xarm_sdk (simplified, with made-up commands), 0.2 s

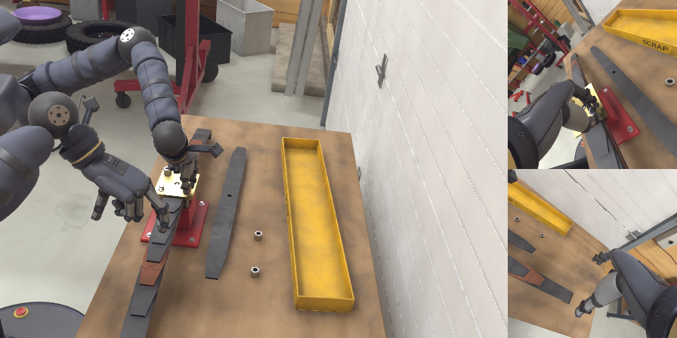R 492 -289 320, 0 0 -100, 100 0 0, 96, tips 15 -12 123, 23 106 124, 6 106 125, -10 40 66, -21 39 60. L 520 74 149, 0 0 -100, -4 -100 0, 12, tips 16 -33 124, 24 -59 125, 6 -61 125, -10 -43 56, -22 -42 51. Base. Camera 731 -985 892, -4 85 -53, 99 10 8
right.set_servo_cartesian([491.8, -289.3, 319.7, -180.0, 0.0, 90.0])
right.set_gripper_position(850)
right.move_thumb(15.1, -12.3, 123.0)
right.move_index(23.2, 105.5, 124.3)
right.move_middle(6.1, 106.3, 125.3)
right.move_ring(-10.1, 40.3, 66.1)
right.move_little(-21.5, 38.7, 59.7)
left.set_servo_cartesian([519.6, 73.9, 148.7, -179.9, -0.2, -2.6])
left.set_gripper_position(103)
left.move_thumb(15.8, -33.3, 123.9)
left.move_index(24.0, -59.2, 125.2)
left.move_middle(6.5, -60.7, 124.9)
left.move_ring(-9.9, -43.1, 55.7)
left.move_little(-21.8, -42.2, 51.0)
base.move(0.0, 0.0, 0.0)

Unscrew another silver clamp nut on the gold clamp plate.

right.set_servo_cartesian([491.6, -289.4, 319.9, -180.0, 0.0, 90.0])
right.move_thumb(14.9, -12.0, 123.1)
right.move_index(23.1, 105.6, 124.2)
right.move_middle(6.2, 106.3, 125.3)
right.move_ring(-10.1, 40.4, 66.5)
right.move_little(-20.9, 38.6, 60.2)
left.set_servo_cartesian([518.9, 73.7, 148.9, -179.9, -0.1, -2.9])
left.set_gripper_position(0)
left.move_thumb(15.8, -43.8, 120.9)
left.move_index(22.7, -53.3, 123.1)
left.move_middle(5.4, -53.7, 121.9)
left.move_ring(-10.3, -42.7, 55.7)
left.move_little(-21.5, -42.2, 50.9)
